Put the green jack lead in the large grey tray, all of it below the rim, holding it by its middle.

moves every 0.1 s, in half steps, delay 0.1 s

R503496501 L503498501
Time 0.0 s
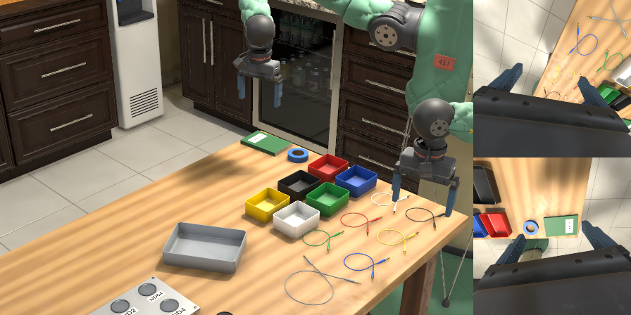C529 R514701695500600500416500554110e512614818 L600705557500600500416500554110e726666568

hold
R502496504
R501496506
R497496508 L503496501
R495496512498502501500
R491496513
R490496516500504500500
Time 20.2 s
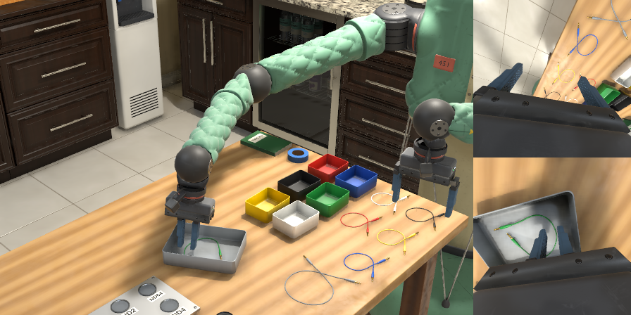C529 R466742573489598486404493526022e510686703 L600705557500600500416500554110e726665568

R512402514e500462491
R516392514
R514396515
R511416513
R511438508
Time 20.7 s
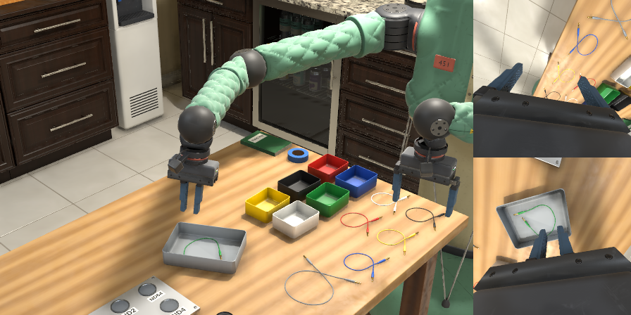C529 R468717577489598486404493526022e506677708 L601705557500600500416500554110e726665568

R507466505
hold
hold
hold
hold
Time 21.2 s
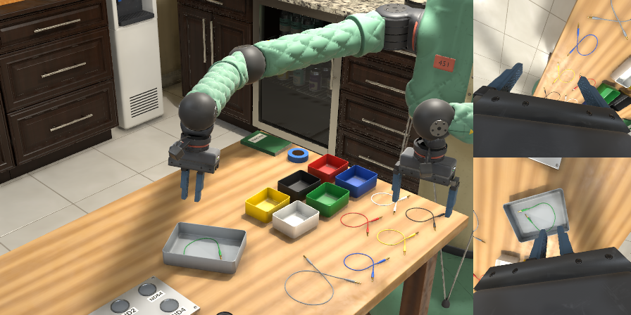C529 R469711578489598487404493526022e506673708 L600705557500600500416500554110e726666568

hold
R503494501
hold
hold
hold
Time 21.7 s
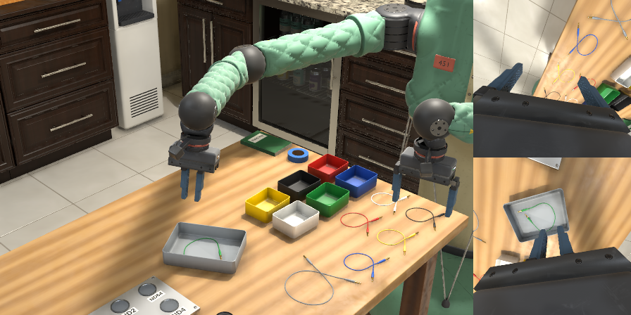C529 R469711578489598486404493526022e506673708 L600705557500600500416500554110e726666568

hold
hold
hold
hold
hold
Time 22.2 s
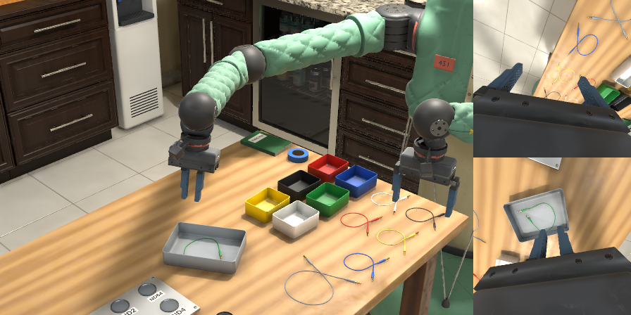C529 R469711578489598486404493526022e506673708 L600705557500600500416500554110e726666568

done
